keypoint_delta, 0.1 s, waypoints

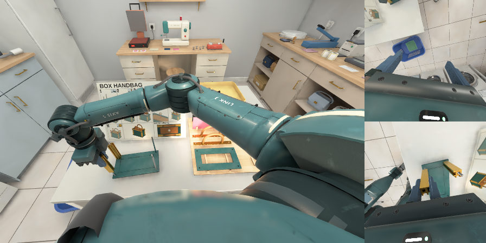R -289 443 231, 0 100 0, -16 0 99, 19. L -547 158 125, 0 100 0, -39 0 -92, 110. Base. Head -29 46. Camera 584, 0 72 70, 100 0 0

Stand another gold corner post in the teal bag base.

R500526498498499520504499484 L500500500499500501501501500 B500500500 E501500
